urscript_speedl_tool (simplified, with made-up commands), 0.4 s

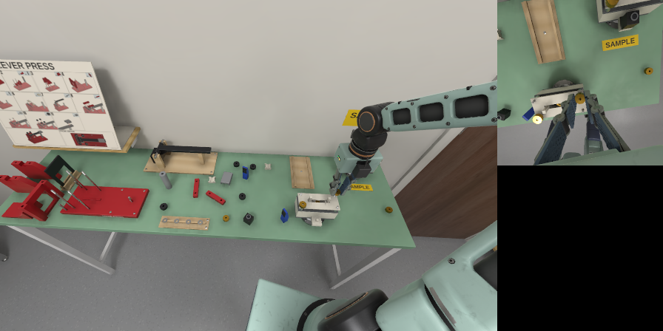R 290 574 376, 0 100 -1, 100 0 4, 20. Base. Camera 712, 0 77 64, 100 0 0

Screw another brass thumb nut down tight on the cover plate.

speedl(in_tool([0.001, 0.000, 0.024, 0.00, 0.00, -0.03]), a=5)
rq_move(233)
set_base([0.000, 0.000, 0.000])
